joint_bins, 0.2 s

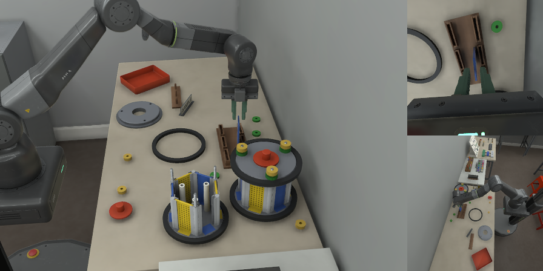R joints -19 62 46 0 72 116, 728 163 129, 0 0 -100, 99 -11 0, 18. Torso joints 445. Base. Camera 545 -994 903, 5 81 -59, 100 -7 -2

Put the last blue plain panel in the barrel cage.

129 132 130 130 122 127 42 128 128 128 128
